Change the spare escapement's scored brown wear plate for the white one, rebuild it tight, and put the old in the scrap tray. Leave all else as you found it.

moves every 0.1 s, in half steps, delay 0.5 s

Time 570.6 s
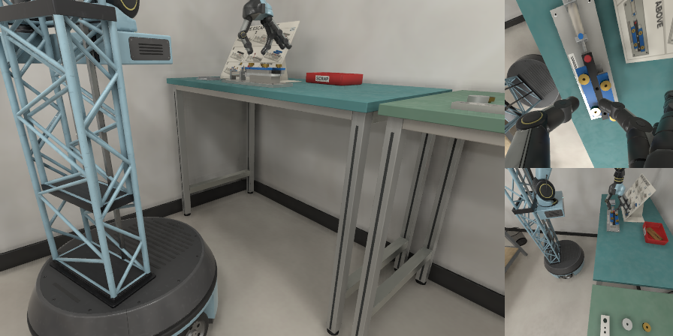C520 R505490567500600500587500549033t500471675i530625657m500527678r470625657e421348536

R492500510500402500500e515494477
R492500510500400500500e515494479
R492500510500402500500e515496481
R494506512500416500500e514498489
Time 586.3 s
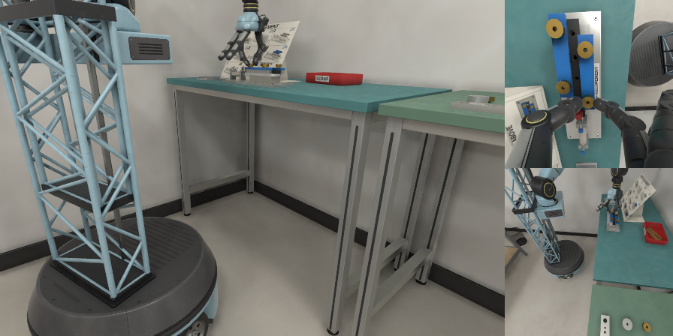C520 R500501573500600500410500456017t500477675i530623659m500518678r470623659e391391585

Rt500498499i500501500m500499500r500499500
Rm500500499r500498502
R498504500t500498499i500501499
R500500498500488502500t500499499i500500501m500501499
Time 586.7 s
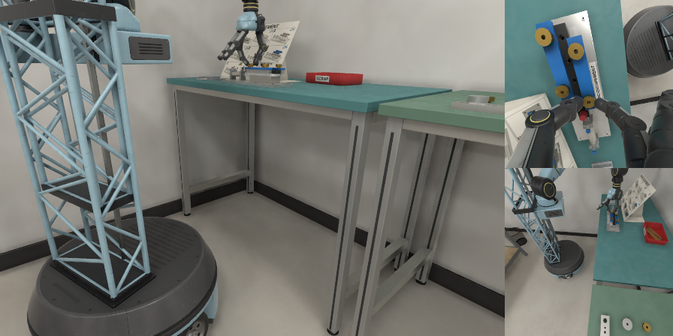C520 R500501573501600500408501460018t500479678i530623659m500520679r470623658e391391585

R500498498500472502500t500497499i500498502m500503500
R500496500500446500500t500494499i500501500m500506500r500501499
R500494500500422500500t500494499i500501499m500505500r500502499
R500494498500408500500t500498499i500503497e517452465
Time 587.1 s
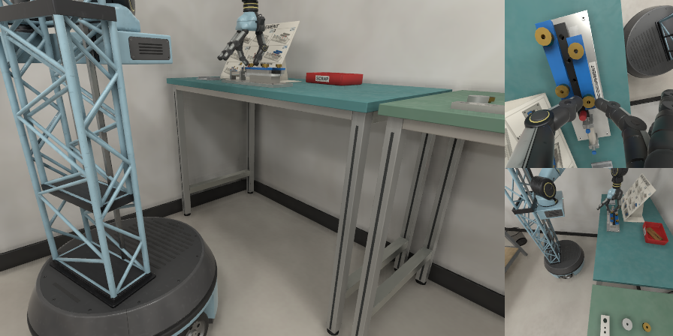C520 R500501573501600500408501460021t500477678i530622659m500521679r470621660e391391585

R502496498500406500500m500500499r500502498
R500500502500406500500
R500498500500406500500t500501500e524452459
R500498498500404500500t500501500
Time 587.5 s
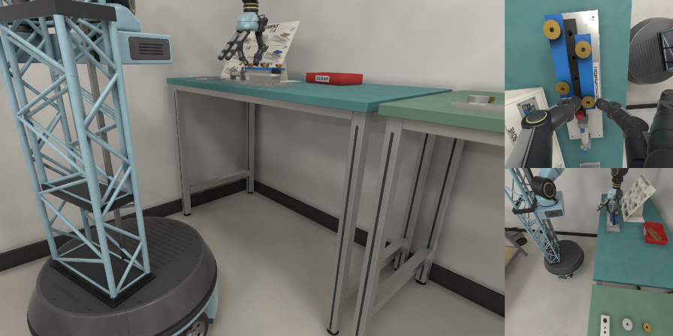C520 R500501573500600500418500442026t500474677i530622660m500523679r470623659e393388583

R498498500500402500500
R500498500500402500500t500501500e530456457
R502500500500404500500
R500500500500402500500
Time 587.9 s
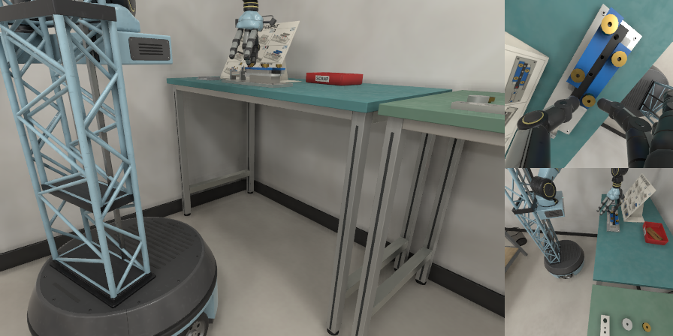C520 R500500573500600500473500404031t500471676i530624657m500525678r470624657e397377575

R500498500500400500500
R500498498500398500500e532466455
R500500500500398500500
R500500500500400500500
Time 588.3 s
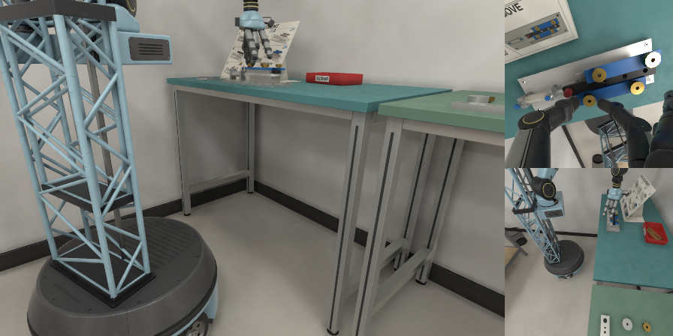C520 R500500573500600500550500413030t500472676i530624657m500525678r470625657e405365564

R500498500500400500500
R500498500500398500500e530480461
R500500500500398500500
R500500500500400500500
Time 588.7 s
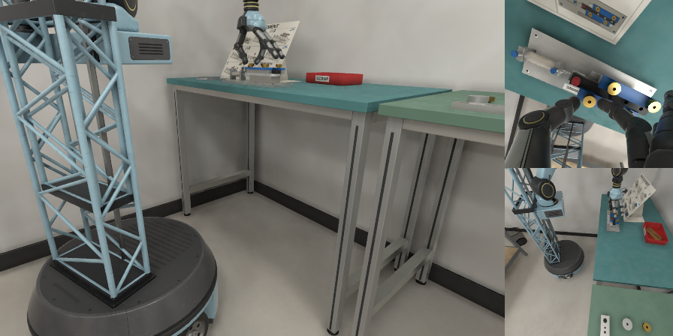C520 R500500573500600500592500460029t500472676i530625657m500525678r470625657e411359556

R500500498500400502500
R500498500500398502500e527488467
R500500500500398500500
R500500500500400500500
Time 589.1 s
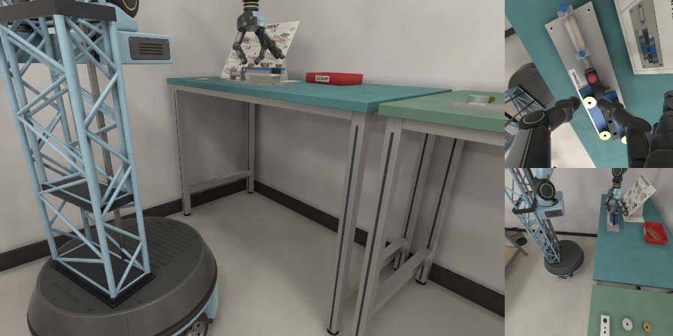C520 R500500573500600500594500533029t500472676i530625657m500525678r470625657e417354547

R500500498500400500500
R502500500500402500500
R500498500500402500500e521492477
R500502500500402500500
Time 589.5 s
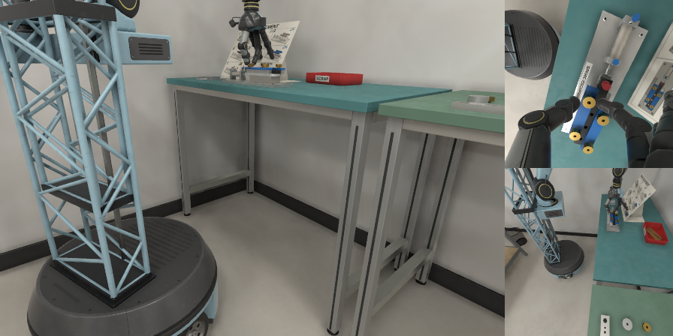C520 R500500573499600500539500592029t500472676i530625657m500525678r470625657e425350538

R500508500500402500500
R500508500500426500500
R500504500500464500500
R500500500500490500500
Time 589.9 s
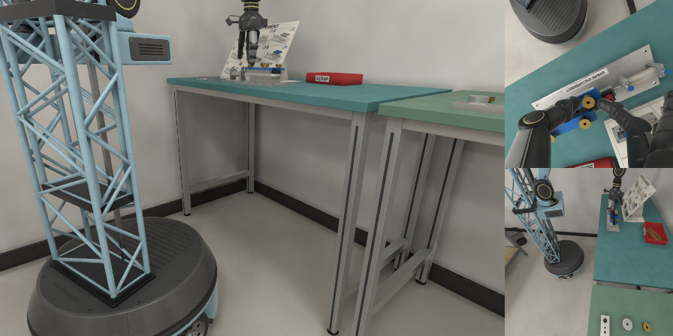C520 R500500573500600499476500597029t500472676i530625657m500525678r470625657e429349533

hold
hold
Rt500505500i500502498m500492500r500502498
hold
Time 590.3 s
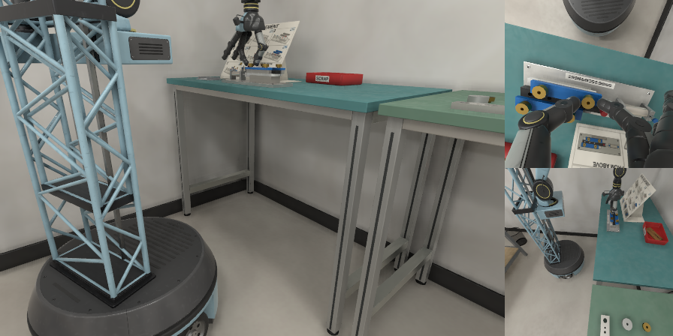C520 R500501573500600499420501560029t500472676i530625657m500525678r470625657e434348529

hold
Rt500503500m500494500
Rt500505499m500491499
Rt500506498m500488498
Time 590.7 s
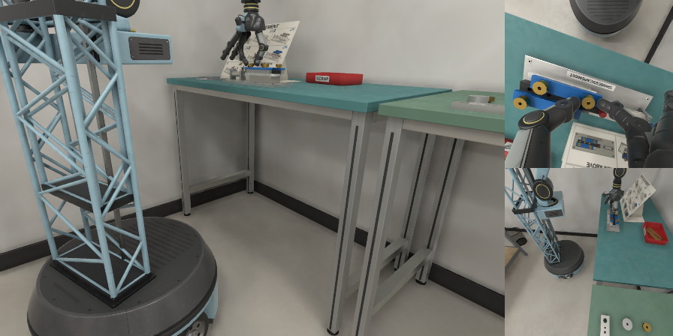C520 R500501573500600499419501558029t500473676i530625657m500525678r470625657e435348529

Rt500508498m500485497
Rt500509497m500484495
Rt500510497m500482493
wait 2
R500502500500540500500
